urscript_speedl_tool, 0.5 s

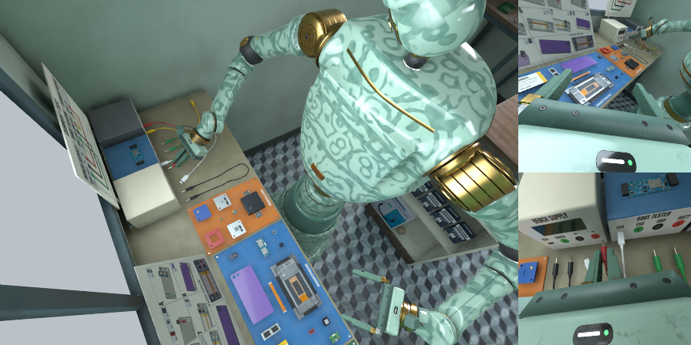R -241 900 473, -64 63 -44, -57 0 82, 10. L 309 785 22, -88 29 37, 38 -3 93, 110. Base. Camera 961, 6 90 44, 100 -7 0

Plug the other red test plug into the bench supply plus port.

speedl(in_tool([-0.009, -0.032, 0.028, -0.10, 0.00, 0.09]), a=5) # right
rq_move(255) # right
speedl(in_tool([0.000, 0.000, 0.000, 0.00, 0.00, 0.00]), a=5) # left
rq_move(0) # left
set_base([0.000, 0.000, 0.000])
